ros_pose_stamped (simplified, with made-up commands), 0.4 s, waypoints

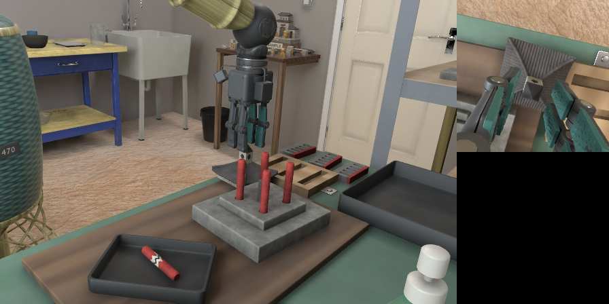R 679 233 109, 0 0 -100, 33 94 0, 40. Camera 1028 -505 387, -44 83 -36, 87 48 5
pose: {position: {x: 0.6788, y: 0.2331, z: 0.1095}, orientation: {x: -0.167, y: -0.986, z: 0.000, w: 0.000}}
gripper: {position: 0.0402}

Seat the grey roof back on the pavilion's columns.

pose: {position: {x: 0.6798, y: 0.2329, z: 0.0838}, orientation: {x: -0.167, y: -0.986, z: 0.000, w: -0.001}}
